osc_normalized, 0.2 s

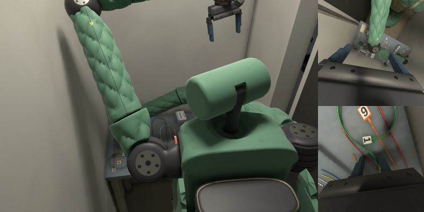R 596 413 28, -1 5 -100, 32 95 5, 39. L 528 -89 738, -10 -14 -98, -28 95 -11, 110. Camera -442 203 1188, 77 0 -64, -5 -100 -6

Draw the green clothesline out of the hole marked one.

[0.002, -0.006, 0.107, 0.000, 0.000, 0.000, 0.29, 0.000, 0.000, 0.000, 0.000, 0.000, 0.000, -1.00]
